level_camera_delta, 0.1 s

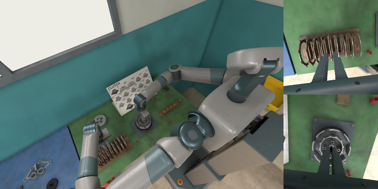R -63 959 482, 0 100 0, 57 0 -82, 6. L -310 894 263, 0 100 0, 82 0 57, 16. Base. Camera 1065, -6 80 60, 100 8 0

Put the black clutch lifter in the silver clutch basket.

R501505499500500500494 L500500500 B500500500
